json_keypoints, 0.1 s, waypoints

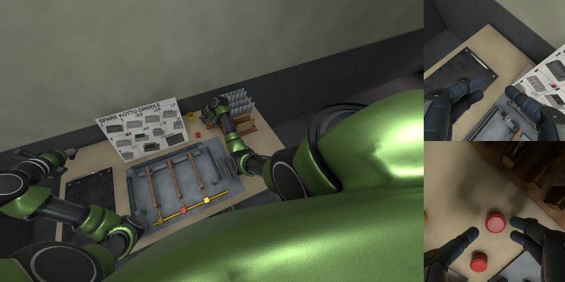R 630 -228 48, -1 0 -100, -71 -71 0, 44, tips 0 -31 145, 12 30 147, -12 30 147. L 482 414 330, 47 31 -83, 62 -78 6, 30, tips 0 24 145, 12 -23 147, -12 -23 147. Base. Camera 94 -25 845, 44 -19 -88, -39 -92 0
{"right": {"points": [630.3, -228.6, 168.2, 652.4, -205.7, 48.1, 607.0, -250.8, 48.2], "thumb": [0.0, -31.0, 145.1], "index": [11.5, 30.1, 146.6], "middle": [-11.5, 30.1, 146.8]}, "left": {"points": [426.0, 377.8, 429.9, 497.2, 395.1, 331.6, 466.6, 433.9, 328.8], "thumb": [0.0, 23.8, 145.1], "index": [11.5, -23.1, 146.8], "middle": [-11.5, -22.6, 146.7]}, "base": [0.0, 0.0, 0.000]}

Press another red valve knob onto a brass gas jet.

{"right": {"points": [630.4, -229.1, 139.4, 649.0, -209.0, 19.3, 609.8, -248.1, 19.5], "thumb": [0.0, -27.4, 145.1], "index": [11.5, 25.6, 146.6], "middle": [-11.5, 25.5, 146.8]}, "left": {"points": [426.5, 377.7, 429.8, 497.7, 395.0, 331.6, 467.0, 433.9, 328.7], "thumb": [0.0, 24.6, 145.1], "index": [11.5, -23.2, 146.7], "middle": [-11.5, -23.1, 146.7]}, "base": [0.0, -0.2, 0.000]}
